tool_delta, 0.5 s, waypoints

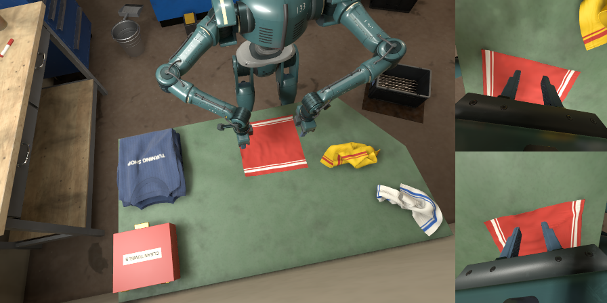R -11 951 442, 0 100 -1, -16 1 99, 41. L 254 949 491, 1 100 0, 17 0 -98, 41. Base. Camera 1843, -7 92 38, 100 8 0

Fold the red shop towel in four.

R499508578500500501500 L494501576500500502500 B500500500
